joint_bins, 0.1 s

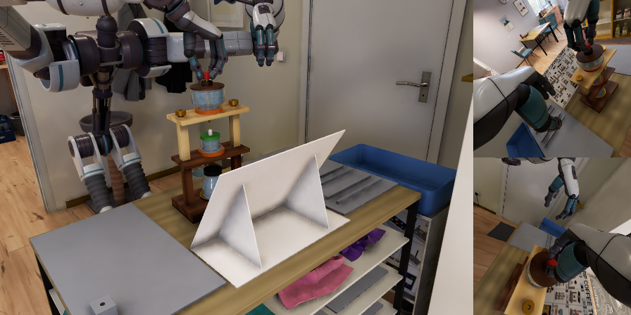R joints 148 33 -108 98 -49 52 154, 677 41 415, 1 1 -100, 18 98 1, 12, tips 21 41 153, 32 75 153, 6 71 154. L joints 110 66 -54 115 89 -84 18, 649 282 424, 0 0 -100, -86 50 0, 59, tips 21 -18 153, 34 -98 154, 9 -98 154. Torso joints 448. Base. Camera 1548 -568 588, -72 58 -38, 64 77 -3

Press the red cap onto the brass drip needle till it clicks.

128 128 128 129 128 128 128 0 128 128 128 128 128 128 128 128 128 128 128 128 128 128 128 128 128 128 128 128 128 128 128 128 128 128 128 128 128 128
